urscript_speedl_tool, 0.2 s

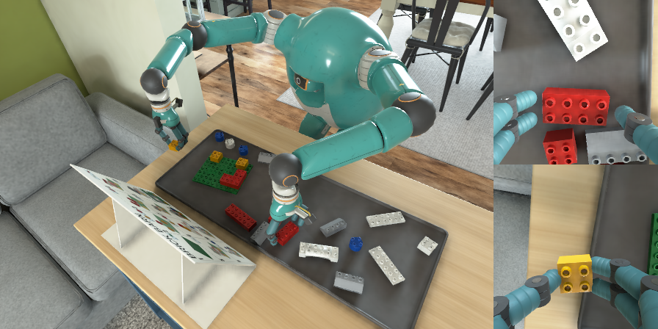R -302 702 786, 0 100 0, 90 0 -44, 25, tips 0 -21 145, 12 20 146, -12 21 146. L 43 742 460, 1 100 -1, -74 0 -68, 75, tips 0 47 146, 12 -45 147, -12 -46 147. Base. Camera 775, -6 72 69, 100 8 0

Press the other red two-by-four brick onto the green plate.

speedl(in_tool([0.000, 0.000, 0.000, 0.00, 0.00, 0.00]), a=5) # right
rq_move(234) # right
set_thumb([0.000, 0.000, 0.000]) # right
set_index([0.000, 0.000, 0.000]) # right
set_middle([0.000, 0.000, 0.000]) # right
speedl(in_tool([0.000, 0.000, 0.010, 0.00, 0.00, 0.00]), a=5) # left
rq_move(120) # left
set_thumb([0.000, -0.005, 0.000]) # left
set_index([0.000, 0.005, 0.000]) # left
set_middle([0.000, 0.005, 0.000]) # left
set_base([0.000, 0.000, 0.00])
